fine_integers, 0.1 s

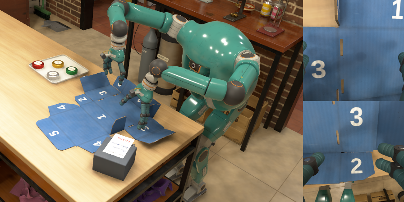R 550 -155 887, 1 -1 -100, 2 -100 1, 74, tips 0 -51 146, 12 41 143, -12 39 141. L 630 88 854, 27 -18 -95, -5 -98 17, 126, tips 0 75 146, 12 -73 146, -12 -74 147. Base. Camera 1459 979 1716, -61 -58 -54, -75 64 15
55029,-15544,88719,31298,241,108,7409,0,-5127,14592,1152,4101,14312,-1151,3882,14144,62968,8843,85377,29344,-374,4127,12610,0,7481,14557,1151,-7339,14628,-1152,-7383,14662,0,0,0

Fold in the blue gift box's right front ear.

53365,-18638,89320,31362,102,589,5878,0,-4227,14192,1151,3101,13012,-1152,3482,13444,61565,8149,84553,30177,-212,3520,12610,0,7424,14598,1151,-7415,14639,-1151,-7430,14642,2,2,3
